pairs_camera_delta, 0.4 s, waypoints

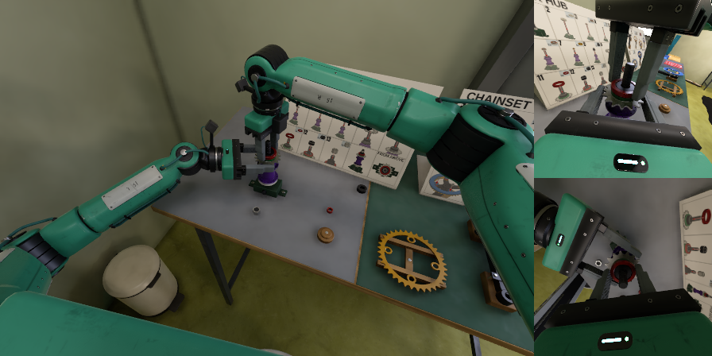R 2 -73 618, 1 69 73, 61 -58 54, 45. L 2 -53 639, 99 -3 17, 13 72 -68, 67. Base. Camera 557, 0 -68 -73

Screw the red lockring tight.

R: position x=+0 y=+0 z=+0 rotation rx=+0.0 ry=+37.9 rz=+39.5 grip=-10 | L: position x=-1 y=+0 z=+1 rotation rx=+0.1 ry=-0.2 rz=+0.0 grip=-10 | base forward=+0 left=+0 turn_left=+0.0
